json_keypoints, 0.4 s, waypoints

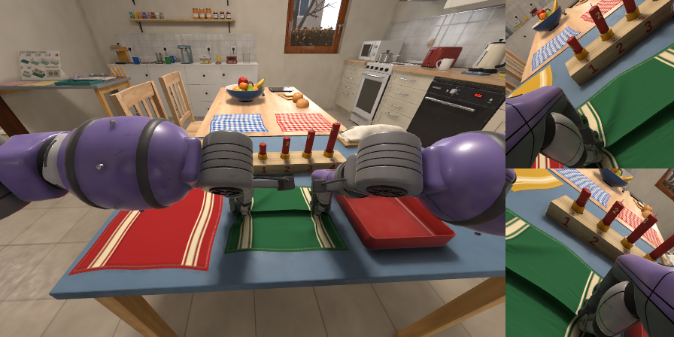R 520 -174 15, 1 0 -100, 100 -2 1, 0, tips 15 38 125, 21 48 125, 5 48 125, -13 47 122. L 529 2 16, 0 0 -100, -100 2 0, 0, tips 16 -37 126, 25 -47 124, 3 -46 125, -13 -47 122. Base. Camera 234 -4 335, 82 -4 -57, -5 -100 0
{"right": {"points": [519.0, -173.8, 135.4, 510.2, -173.6, 15.3, 530.2, -174.0, 15.5], "thumb": [14.7, 37.8, 124.9], "index": [21.2, 48.3, 124.9], "middle": [5.0, 47.8, 124.8], "ring": [-12.9, 46.6, 121.5]}, "left": {"points": [528.5, 2.0, 135.7, 518.8, 2.4, 15.7, 538.8, 1.9, 15.7], "thumb": [15.7, -37.4, 125.6], "index": [24.8, -46.7, 124.4], "middle": [3.4, -46.2, 124.9], "ring": [-12.6, -46.6, 121.6]}, "base": [0.0, 0.0, 0.000]}

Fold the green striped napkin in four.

{"right": {"points": [519.6, -174.8, 140.4, 510.5, -174.8, 20.4, 530.5, -175.2, 20.5], "thumb": [17.8, 63.5, 114.5], "index": [19.0, 33.4, 118.3], "middle": [4.6, 42.8, 122.2], "ring": [-12.9, 46.5, 121.5]}, "left": {"points": [528.5, 1.9, 140.2, 518.6, 2.5, 20.2, 538.6, 2.0, 20.2], "thumb": [18.2, -65.9, 113.9], "index": [19.2, -35.3, 118.6], "middle": [4.7, -39.5, 121.2], "ring": [-12.6, -47.3, 121.6]}, "base": [0.1, -0.1, 0.000]}
